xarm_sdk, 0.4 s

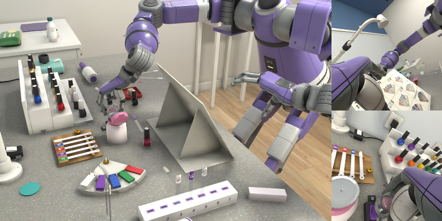R 618 -206 64, 0 1 -100, 69 -73 -1, 35, tips 15 22 124, 24 71 125, 6 71 125, -10 42 57. L 385 192 210, 5 -68 -73, -22 70 -68, 96, tips 15 12 123, 21 -106 124, 4 -106 125, -13 -107 122. Base. Camera 1066 690 613, -53 -70 -48, -80 60 1
right.set_servo_cartesian([618.2, -206.5, 64.1, -179.7, -0.4, 43.5])
right.set_gripper_position(308)
right.move_thumb(14.7, 21.7, 124.0)
right.move_index(23.9, 71.4, 125.1)
right.move_middle(6.1, 71.5, 125.3)
right.move_ring(-10.2, 41.9, 57.4)
left.set_servo_cartesian([384.7, 191.7, 209.6, -137.1, -6.4, -168.7])
left.set_gripper_position(850)
left.move_thumb(15.1, 12.0, 123.1)
left.move_index(21.1, -105.7, 124.2)
left.move_middle(4.0, -106.2, 125.3)
left.move_ring(-12.5, -106.9, 121.6)
base.move(0.0, 0.0, 0.0)

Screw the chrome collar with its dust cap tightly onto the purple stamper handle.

right.set_servo_cartesian([618.4, -206.4, 64.0, -179.9, 0.2, -1.4])
right.set_gripper_position(179)
right.move_thumb(16.1, 37.9, 120.6)
right.move_index(22.7, 63.5, 123.7)
right.move_middle(6.0, 62.9, 122.9)
right.move_ring(-10.2, 42.2, 56.6)
left.set_servo_cartesian([384.6, 191.7, 209.1, -137.0, -6.5, -168.7])
base.move(0.1, 0.1, 0.0)
